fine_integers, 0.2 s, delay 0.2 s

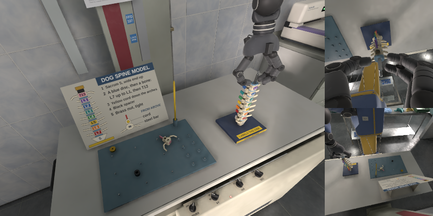R 584 -331 249, -18 0 -98, -32 -95 6, 34, tips 0 -29 159, 15 29 160, -15 26 160. Base. Camera 264 183 616, 69 -27 -67, -44 -89 -9
58351,-33085,24897,30585,-5055,-2792,3389,0,-2903,15891,1517,2855,16029,-1517,2616,15999,0,0,0

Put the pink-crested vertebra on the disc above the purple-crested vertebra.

58380,-33149,25246,30585,-5055,-2791,3421,0,-2944,15855,1517,2727,16030,-1517,2701,15996,-1,-1,1
